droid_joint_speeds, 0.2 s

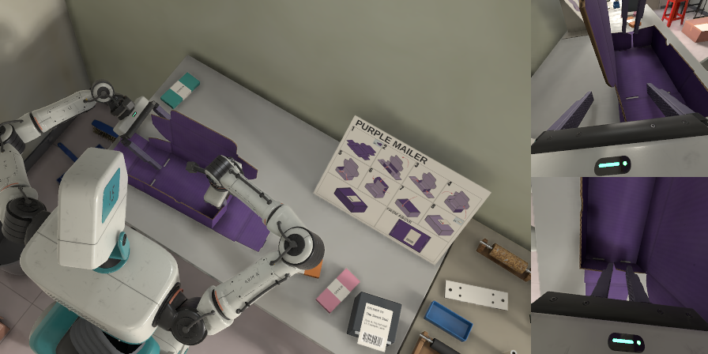R joints 125 30 -117 114 106 -69 -16, 427 -110 76, 17 0 -98, 98 3 17, 31. L joints 54 52 -53 93 -63 68 -64, 484 122 39, 1 -83 -56, -100 -1 0, 126. Torso joints 216. Base. Camera -180 -405 1686, 40 13 -91, 48 -87 9

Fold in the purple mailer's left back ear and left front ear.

[0.00, 0.00, 0.00, 0.00, 0.00, 0.00, 0.00, 0.75, 0.10, 0.23, 0.01, 0.01, -0.02, 0.46, -0.22, 0.01, 0.000, 0.000, 0.000, 0.00]
